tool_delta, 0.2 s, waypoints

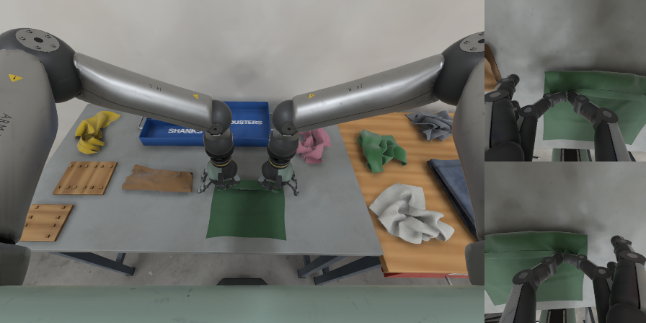R 105 624 339, 1 100 -1, 100 -1 -2, 0, tips 0 -12 144, 23 78 145, 0 5 143, -23 77 145. L -61 627 345, 0 100 -1, 100 0 -2, 0, tips 0 12 144, 23 -78 145, 0 -5 143, -23 -84 143. Base. Head 0 54. Camera 665, 0 82 58, 100 0 0

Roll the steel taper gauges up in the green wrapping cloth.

R497500502t500512494i500500500m500487494r500500500 L497499501t500488494i500500500m500513494r500495497 B500500500 E499500
